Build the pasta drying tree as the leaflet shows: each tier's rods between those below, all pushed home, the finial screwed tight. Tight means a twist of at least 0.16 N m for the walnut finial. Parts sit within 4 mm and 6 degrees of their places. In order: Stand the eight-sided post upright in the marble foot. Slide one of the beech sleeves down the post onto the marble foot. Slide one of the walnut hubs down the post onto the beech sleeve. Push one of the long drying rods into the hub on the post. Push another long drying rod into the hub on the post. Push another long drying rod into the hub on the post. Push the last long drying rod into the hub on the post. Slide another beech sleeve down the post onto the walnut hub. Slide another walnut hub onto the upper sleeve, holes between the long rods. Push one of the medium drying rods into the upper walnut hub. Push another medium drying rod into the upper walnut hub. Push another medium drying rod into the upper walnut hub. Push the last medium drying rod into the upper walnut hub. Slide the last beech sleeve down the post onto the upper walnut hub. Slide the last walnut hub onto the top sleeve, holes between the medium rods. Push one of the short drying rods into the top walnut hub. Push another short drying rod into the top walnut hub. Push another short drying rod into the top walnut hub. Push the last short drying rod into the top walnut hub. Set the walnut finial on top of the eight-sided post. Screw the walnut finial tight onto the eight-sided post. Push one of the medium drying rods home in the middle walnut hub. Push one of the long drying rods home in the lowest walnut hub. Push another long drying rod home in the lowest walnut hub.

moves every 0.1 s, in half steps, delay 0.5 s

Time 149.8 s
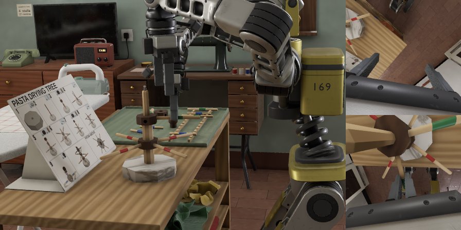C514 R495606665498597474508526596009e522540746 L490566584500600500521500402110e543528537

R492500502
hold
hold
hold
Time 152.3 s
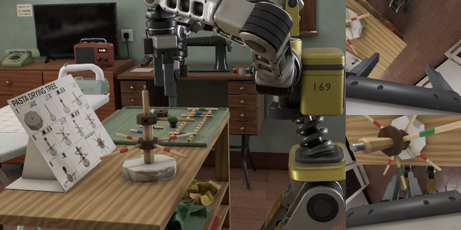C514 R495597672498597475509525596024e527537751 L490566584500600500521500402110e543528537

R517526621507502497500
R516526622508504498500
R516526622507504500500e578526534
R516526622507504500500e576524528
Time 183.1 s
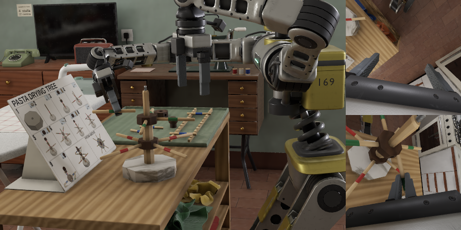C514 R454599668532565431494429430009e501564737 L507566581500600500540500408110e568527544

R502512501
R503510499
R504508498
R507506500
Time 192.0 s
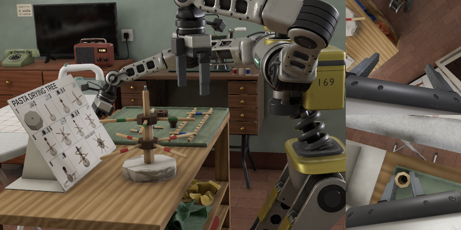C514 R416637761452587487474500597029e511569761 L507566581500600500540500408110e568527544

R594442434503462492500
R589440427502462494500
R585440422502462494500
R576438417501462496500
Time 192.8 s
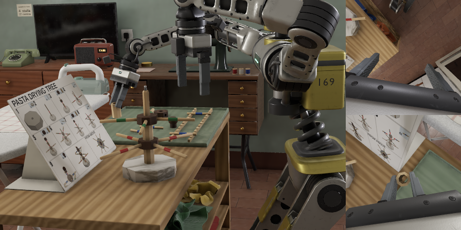C514 R445609741465590475439498579029e532546780 L507566581500600500540500408110e567527544

R542436393496462499500
R537440392494462501500
R530440392492462502500
R526442394492464502500e463472451
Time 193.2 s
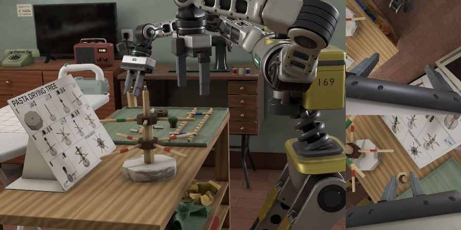C514 R462595720476591465418500557029e535539779 L507566581500600500540500408110e568528544

R522446401493468503500e466472447
R517456419492474504500e473482458
R512470443493482503500
R505486472
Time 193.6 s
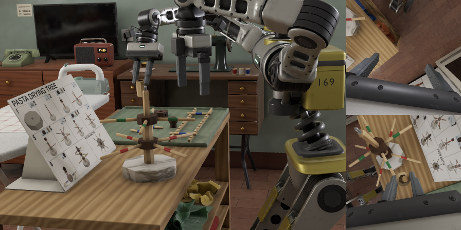C514 R470583701485590459407501536029e530535774 L507566581500600500540500408110e568527544

R501496491
R500500500500498500500
hold
R500500500500500500500
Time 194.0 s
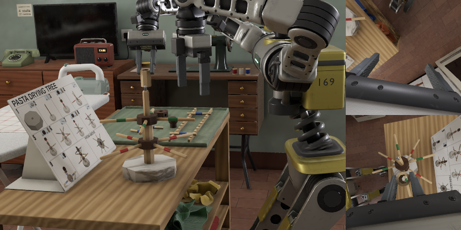C514 R475572680494587452401500512029e523529763 L507566580500600500540500408110e568527544

R500500500
R500498500
R499488502504500501500
R501480503510500500500
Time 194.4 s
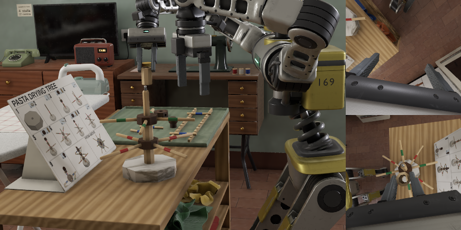C514 R476570676496587450400500508029e522529761 L507566581500600500540500408110e568527544

R501484503
hold
hold
hold
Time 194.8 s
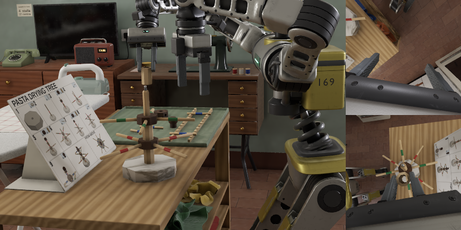C514 R476569676496587451400500508029e522528760 L507566581500600500540500408110e568527544

R499500477
R496502456
R495508448
R495514458
R497522476
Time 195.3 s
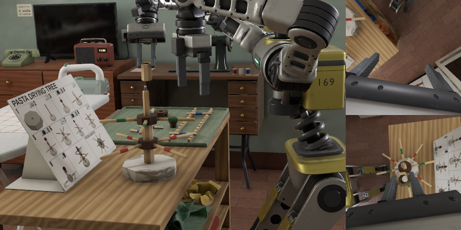C514 R476567677496589454400500508029e522527759 L507566581500600500540500408110e568527544

R498528492
R501528498
R500522500
R502514501
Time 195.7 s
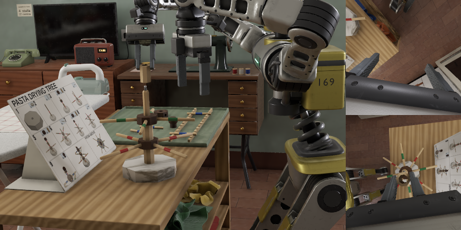C514 R475568670496589454400500508029e519526754 L507566581500600500540500408110e568527544

hold
R499514502
hold
R499512502
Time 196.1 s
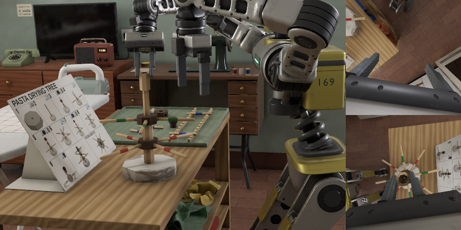C514 R475573666496589454400500508029e517528752 L507566581500600500540500408110e568527544

R499502502e503490492
R499488502
R501474503
R503468507
R504478522
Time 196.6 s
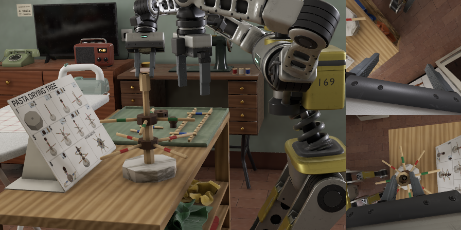C514 R475573666495588453400499508029e517528753 L507566581500600500540500408110e568527544

R503488538
R504496547
R505498542
R505500525
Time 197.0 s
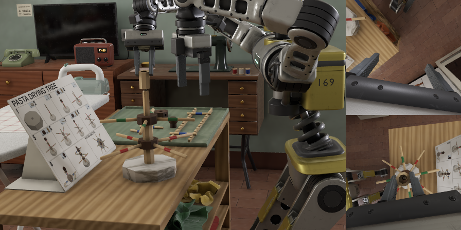C514 R475570667496589454400500508029e518526751 L507566581500600500540500408110e568528544

hold
hold
hold
R496500478
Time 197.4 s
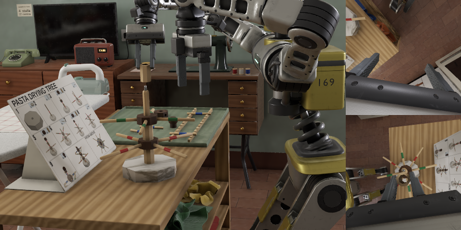C514 R476567673496589454400500508029e520526757 L507566581500600500540500408110e568528544

R493502457
R493508449
R495514458
R497522476
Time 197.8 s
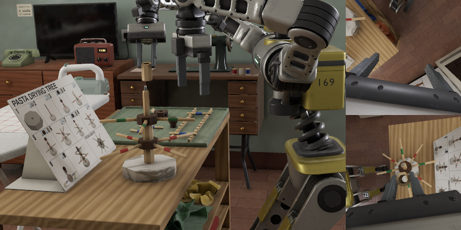C514 R476567677496589454400500508029e522527759 L507566581500600500540500408110e568528544

R498528492
R501528498e499502502
R502522501
R502516501
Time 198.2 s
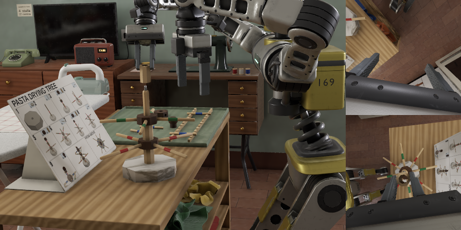C514 R475568669496589454400500508029e519526753 L507566580500600500540500408110e568528544

R501516503504500498500
hold
hold
R499502502
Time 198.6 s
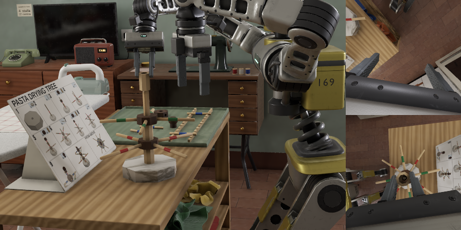C514 R475573666496589454400500508029e517527752 L507566581500600500540500408110e568527544

R499488502
R499474502
R503468507
R504478522
